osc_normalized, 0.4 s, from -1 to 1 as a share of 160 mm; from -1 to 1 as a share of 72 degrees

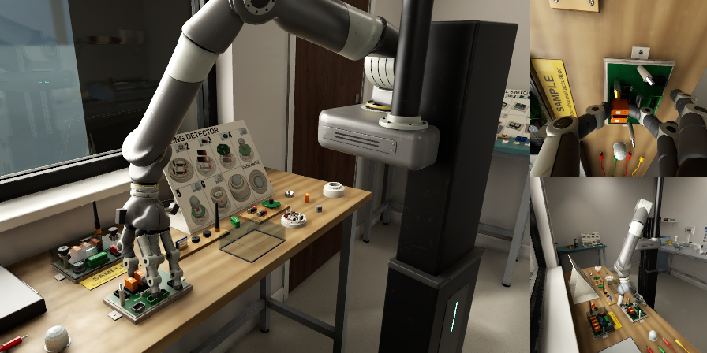R 315 554 49, -10 21 -97, -98 -21 6, 21, tips 0 -22 174, 30 94 177, 0 23 177, -30 97 176. Base. Camera -462 858 550, 71 -62 -32, -66 -75 1

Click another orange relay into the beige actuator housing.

[0.000, -0.001, -0.060, 0.000, 0.000, 0.000, 0.92, 0.000, 0.000, 0.000, 0.000, 0.000, 0.000, 0.000, 0.000, 0.000, 0.000, 0.000, 0.000, 0.000, 0.000, 0.000]
